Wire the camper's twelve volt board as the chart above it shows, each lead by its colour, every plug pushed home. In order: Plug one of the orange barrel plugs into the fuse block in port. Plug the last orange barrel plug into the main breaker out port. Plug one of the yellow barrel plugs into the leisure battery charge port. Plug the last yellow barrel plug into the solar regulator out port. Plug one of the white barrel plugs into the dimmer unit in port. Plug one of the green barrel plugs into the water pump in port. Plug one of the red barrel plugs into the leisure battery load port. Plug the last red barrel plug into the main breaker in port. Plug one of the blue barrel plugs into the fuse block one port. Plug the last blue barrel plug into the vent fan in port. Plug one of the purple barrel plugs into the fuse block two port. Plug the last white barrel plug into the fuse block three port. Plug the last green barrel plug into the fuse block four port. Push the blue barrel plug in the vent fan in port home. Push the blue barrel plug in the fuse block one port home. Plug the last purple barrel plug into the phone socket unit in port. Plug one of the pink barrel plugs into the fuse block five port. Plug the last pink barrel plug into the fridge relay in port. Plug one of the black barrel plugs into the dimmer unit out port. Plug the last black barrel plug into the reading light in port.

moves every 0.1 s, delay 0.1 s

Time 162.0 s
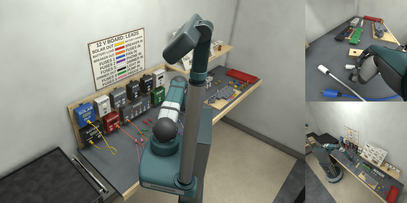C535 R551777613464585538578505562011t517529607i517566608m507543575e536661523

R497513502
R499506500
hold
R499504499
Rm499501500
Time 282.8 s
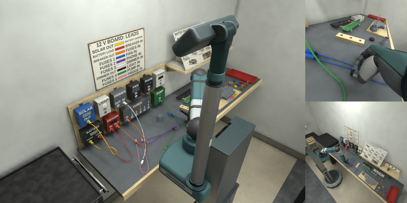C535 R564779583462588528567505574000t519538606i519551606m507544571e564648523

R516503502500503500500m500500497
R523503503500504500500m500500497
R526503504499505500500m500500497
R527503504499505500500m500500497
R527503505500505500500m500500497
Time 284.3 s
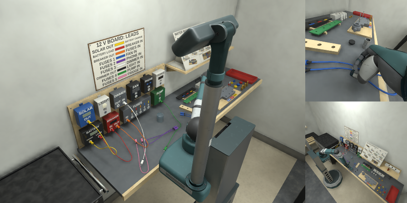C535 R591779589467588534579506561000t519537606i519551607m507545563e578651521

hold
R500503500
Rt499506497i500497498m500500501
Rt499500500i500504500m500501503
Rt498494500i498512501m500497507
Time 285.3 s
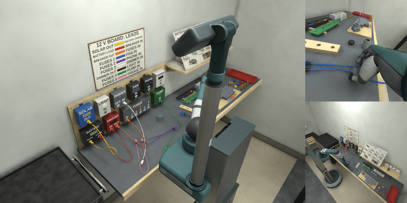C535 R591779588467588535579505561013t518527607i518565606m507544574e578651521

R499500500t499496500i499507503m500500501
R499493501t500502499i500501501
R498486501t500508498i501494499m500500498
R498481501t501513495i502487495m500500497
R499484500t501513495i502488495m500500497
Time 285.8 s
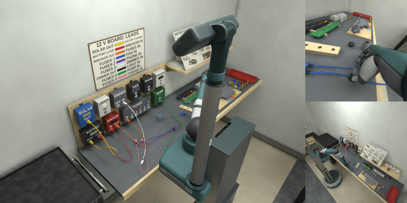C535 R591774589467588534579506561005t518532605i518562606m507544572e577646520

Rt500496502i499504502m500500502
R500498501m500500502
Rm500500502
hold
hold
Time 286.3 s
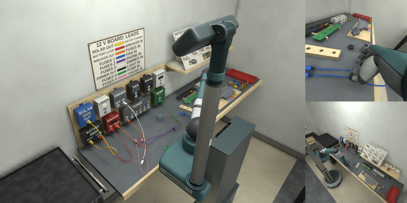C535 R591772589467588534579506561011t518529607i517566608m507544574e577644519

R496497500t499494500i499506500
R490493501499500502500t498486504i498517506
R479489503497499504500t497484511i498520513
R468488505496499505500t497484512
R456490507495498507500
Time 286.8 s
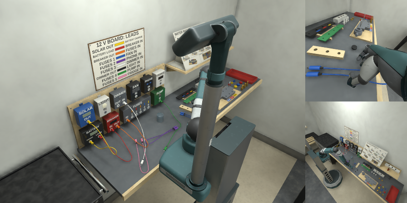C535 R583768590462587531578512562038t515512617i515586620m507544574e573640519

R449493509493498508500t500495503
R451496508493499507500
R458498507494499506500
R470499505496499504500
R481500503
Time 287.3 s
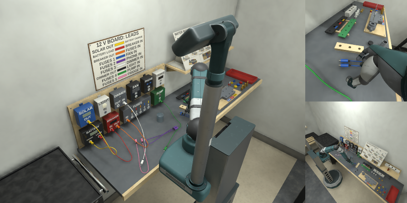C535 R561766593452585521574527561044t515507620i515587621m507544574e561638520

R490500502499500501500
hold
hold
hold
R497505500
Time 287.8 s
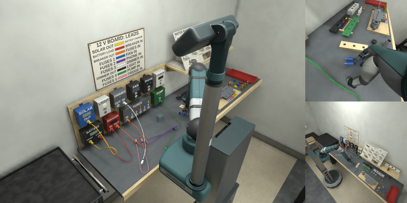C535 R558766594451585520574528561044t515507620i515587621m507544574e560638520

R495510501500499500500
R495513502
R497514501
R498511499
R497508495
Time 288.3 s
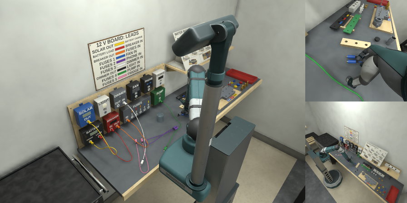C535 R556772594451585520573528562044t515507620i515587621m507544574e559643522

R495504491500499500500
R494502488
R493501486500499500500
R492500485500499500500
R493494488
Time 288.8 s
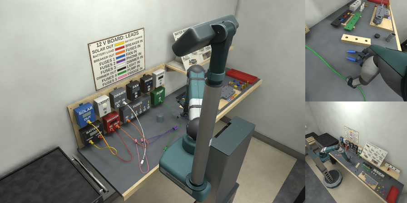C535 R553773587450585519572528564044t515507620i515587621m507544574e558641522

R495487493499499500500
R498483498
R499485499
R499491500
hold
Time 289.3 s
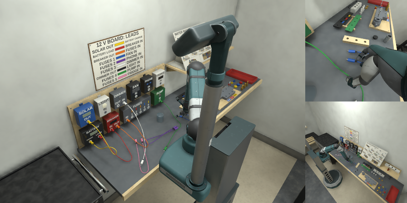C535 R552766586450585518572528564044t515507620i515587621m507544574e557635519

hold
R500500500
R501500500501500500500t501502498i500496494
R503501502503499499500t501510490i501488487
R505504504505498498500t501512487i501489488
R507505505506497496500t501509490i501491494
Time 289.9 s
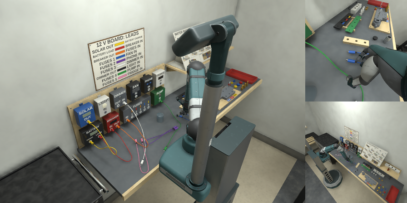C535 R553767587451585521571525566029t516516611i516576609m507544574e558636519

R508506506507496496500t501507495i501492498
R508506506508496495500t501510499i500495500
R508506506508496495500i501495500
R507505505507497496500t499498499i500498499
R506504504506498496500t500501498i501493497m500500498
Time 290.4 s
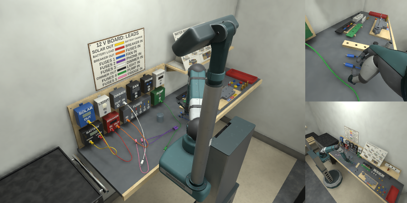C535 R558770590457586529568510573014t517526607i517567608m507544574e560641522

R504502503t501500500i500498500m500500501
R502501501
Rt500501500i500499501m500500501
Rt500507498i501493498m500500497
Rt500501500i500501500m499500500
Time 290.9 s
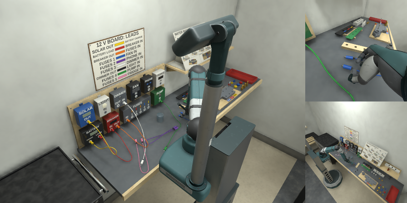C535 R559770591458586531567506574012t517527606i518564607m507544574e560643522

hold
Rt500498501m500500502
hold
R499501501
R497504503501500500500t500502499i500498499m500500499
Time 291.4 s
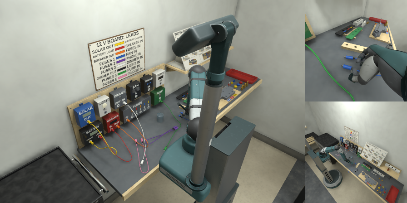C535 R559771591458586531567506574011t517528606i518566607m506543574e560643522

R494509506502500501500t501500500i500500501m499500500
R492515508t500502500i500498500m500500499
R491519508501500502500t500500501i500500501m500500501
R494518505
R497514502
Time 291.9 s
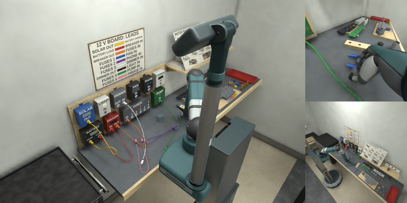C535 R555779595456584533567506574009t517529607i518564608m506543574e558651525

R499507501
hold
hold
hold
hold
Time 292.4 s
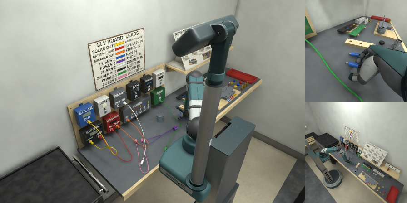C535 R555779595457584533567505574009t517529607i518563607m506543574e559652525

Ri499502502
Rt500505499i500497501
hold
Ri500496501
Rt500498500i500496501
Ri500496501
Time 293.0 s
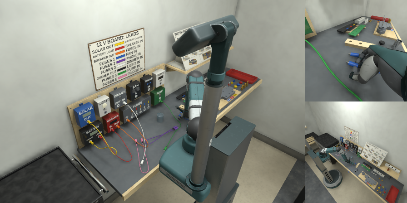C535 R555779596457584533567505574004t518533606i518560607m506543574e559652525

Rt500501499i500499500
Rt501508496i501495497m500500498
Rt502514493i502490494m500500497
R498499499t502514493i502489494m500500497
R499492499t501514494i502488495m500500497
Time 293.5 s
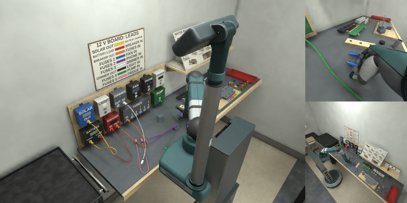C535 R555779595456584533567506574001t518534605i519557606m506543572e558652525

R499485500t501512495i501489495m500500497
R500482499t501508497i501492497m500500497
R500485500t501505498i501495498m500500497
R500493500m500500497
Rm500500497
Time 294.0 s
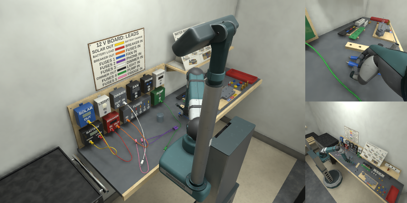C535 R555772595456584533567506574002t518534606i519557607m506544567e558646524

Rm500500497
hold
R500496500501500500500
R502490499503501501500m500501499
R505479498505504502500
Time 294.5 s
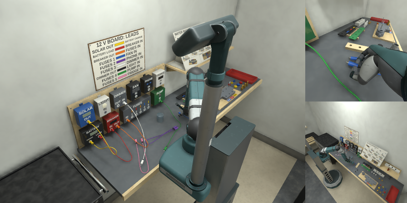C535 R555771595456583535567505574002t518534606i519557607m506544563e558645523

R507465496509506504500
R509452495512507506500
R511442495515509507500t500507497i501494497
R513436495517509508500t501508496i502492496
R513434495518509509500t501510495i502491495
